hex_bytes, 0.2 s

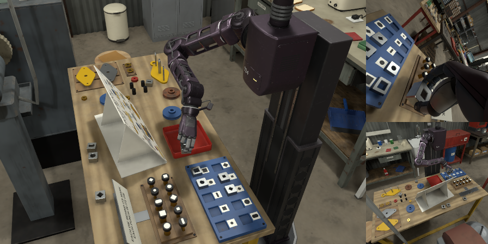R 16 871 887, -25 97 -8, 9 -6 -99, 30, tips 12 15 104, 20 57 106, 5 58 105, -9 36 47, -18 36 43. Base. Camera 1843, 0 65 76, 100 -1 0

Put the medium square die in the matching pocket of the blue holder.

9049FB88D7CF823757CE5800800800800800800800800800800800800800800800800800800
